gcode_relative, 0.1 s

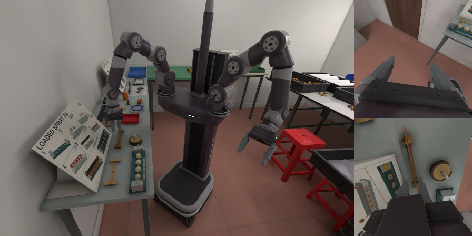R 414 -256 91, 1 0 -100, -72 70 -1, 26. L 261 434 182, 73 -13 -67, -29 -95 -13, 94. Base. Camera 867 476 650, -71 -49 -51, -59 81 4

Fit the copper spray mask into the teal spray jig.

T1 G91 G1 X-1.5 Y0.7 Z-7.5 A0.0 B0.5 C0.0 S25.7
